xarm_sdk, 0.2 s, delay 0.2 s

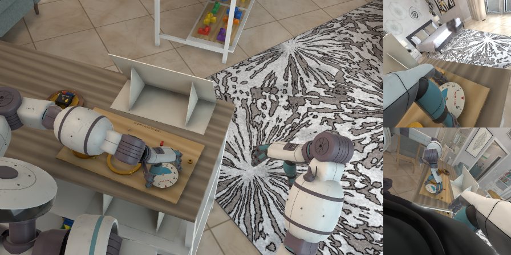R 418 -698 1083, 0 1 -100, 64 77 1, 119, tips 21 -14 152, 30 130 154, 6 130 154. L 515 -339 892, 1 -1 -100, -66 75 -1, 115, tips 21 10 153, 33 -124 156, 9 -128 155. Base. Camera -320 -405 2143, 65 -2 -76, 4 -100 6
right.set_servo_cartesian([417.6, -698.1, 1083.2, 179.6, -0.3, 140.2])
right.set_gripper_position(850)
right.move_thumb(21.4, -13.7, 151.9)
right.move_index(29.9, 129.7, 153.6)
right.move_middle(5.8, 130.3, 154.5)
left.set_servo_cartesian([515.2, -338.5, 891.8, -179.3, 0.0, -138.5])
left.set_gripper_position(821)
left.move_thumb(21.4, 9.6, 152.9)
left.move_index(33.3, -123.9, 155.6)
left.move_middle(9.4, -127.6, 154.7)
base.move(0.0, 0.0, 0.0)

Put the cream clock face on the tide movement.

right.set_servo_cartesian([417.7, -698.1, 1083.2, 179.6, -0.3, 140.2])
right.move_thumb(21.2, -13.5, 151.9)
right.move_index(30.0, 129.5, 153.6)
right.move_middle(5.7, 130.2, 154.5)
left.set_servo_cartesian([515.3, -338.4, 891.8, -179.3, 0.0, -138.5])
left.set_gripper_position(783)
left.move_thumb(21.2, 4.3, 153.3)
left.move_index(33.3, -124.6, 154.3)
left.move_middle(8.9, -123.2, 154.7)
